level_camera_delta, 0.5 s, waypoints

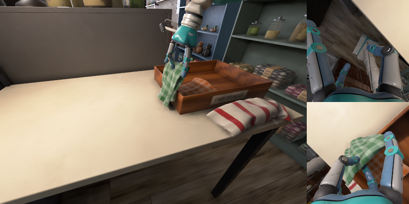R 75 150 433, -30 95 -9, 91 31 26, 0, tips 0 -2 120, 76 0 122, 0 11 120, -76 0 122. L -440 129 -67, 1 100 1, -22 -1 98, 58, tips 0 35 123, 97 0 108, 0 -36 123, -96 0 108. Base. Head -31 35. Camera 289, 0 58 81, 100 0 0

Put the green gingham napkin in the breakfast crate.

R570541521500500503499t500507495i500500500m500488493r500500500 Lt500500500i499500500m500500500r501500500 B500500500
